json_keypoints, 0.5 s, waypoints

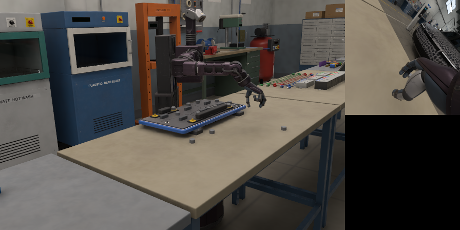R 411 -483 99, -1 1 -100, 100 8 -1, 40, tips 13 13 104, 20 65 105, 5 65 105, -8 34 55, -18 33 50. Base. Camera 310 -2027 468, -18 95 -26, 98 18 -3
{"arm": {"points": [412.0, -483.5, 218.6, 381.5, -485.0, 98.8, 440.9, -480.3, 98.5], "thumb": [12.6, 13.0, 104.1], "index": [19.7, 65.4, 105.4], "middle": [5.4, 65.0, 105.2], "ring": [-8.0, 33.9, 55.3], "little": [-18.2, 32.8, 49.5]}, "base": [0.0, 0.0, 0.000]}

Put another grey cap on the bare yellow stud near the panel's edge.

{"arm": {"points": [540.1, -551.2, 191.5, 510.5, -545.9, 71.6, 569.3, -556.1, 71.4], "thumb": [12.6, 13.6, 104.5], "index": [19.6, 65.4, 105.4], "middle": [5.3, 65.4, 105.0], "ring": [-8.0, 33.9, 54.9], "little": [-18.1, 32.8, 49.6]}}
